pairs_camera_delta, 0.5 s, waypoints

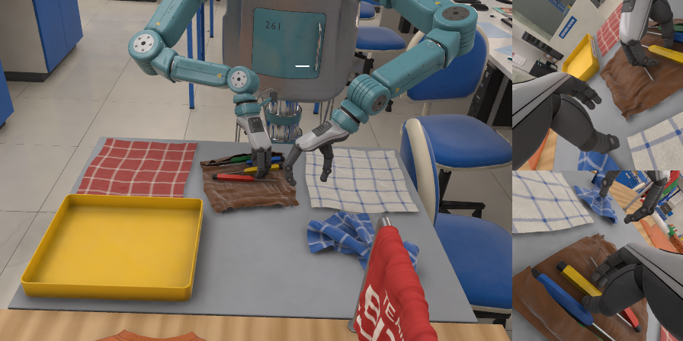R 6 -5 1200, -5 83 56, 32 55 -78, 27, tips 15 25 124, 21 68 125, 4 67 125. L 116 15 1059, -7 90 43, 96 -5 26, 61, tips 15 -9 124, 21 -85 125, 4 -85 125. Base. Camera 685, 5 -83 -56

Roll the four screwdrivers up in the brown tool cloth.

R: position x=-1 y=-2 z=+2 rotation rx=+0.1 ry=+0.1 rz=+0.1 grip=-15 thumb thumb_x=+0 thumb_y=+7 thumb_z=+0 index index_x=+0 index_y=-7 index_z=+0 middle middle_x=+0 middle_y=-9 middle_z=+0 | L: position x=+0 y=+0 z=+0 grip=+1 thumb thumb_x=+0 thumb_y=+0 thumb_z=+0 index index_x=+0 index_y=+0 index_z=+0 middle middle_x=+0 middle_y=+0 middle_z=+0 | base forward=+0 left=+0 turn_left=+0.0
